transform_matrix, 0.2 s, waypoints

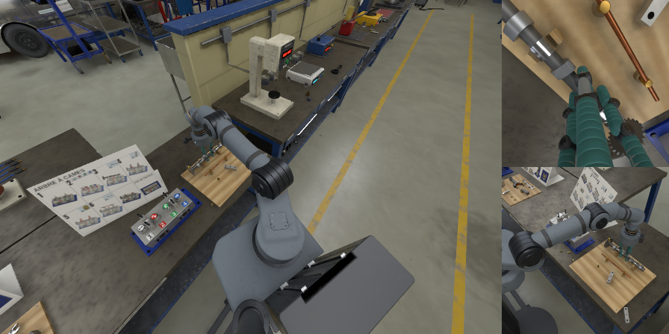R 698 11 47, -1 -1 -100, -90 -43 1, 33. Base. Camera 2 131 853, 49 -30 -81, -52 -85 0
matrix: 0.431 -0.902 -0.005 0.698 -0.902 -0.431 -0.010 0.011 0.007 0.009 -1.000 0.047; gripper: 0.033
base: 0.000 0.000 0.000

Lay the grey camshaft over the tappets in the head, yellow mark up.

matrix: 0.433 -0.901 -0.005 0.699 -0.901 -0.433 -0.010 0.012 0.007 0.009 -1.000 0.072; gripper: 0.022
